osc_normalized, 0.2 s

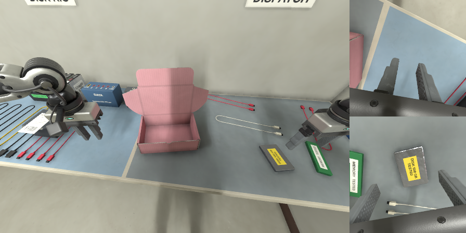R 340 -423 140, 1 0 -100, -9 100 0, 97. L 366 268 151, 1 0 -100, -8 100 0, 30. Base. Head 0 45. Camera 121 0 483, 71 0 -70, 0 -100 0

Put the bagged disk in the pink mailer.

[0.100, 0.035, -0.125, 0.000, 0.000, 0.000, -0.75, 0.000, 0.000, 0.000, 0.000, 0.000, 0.000, 0.46, 0.000, 0.000, 0.000, 0.000, 0.000]
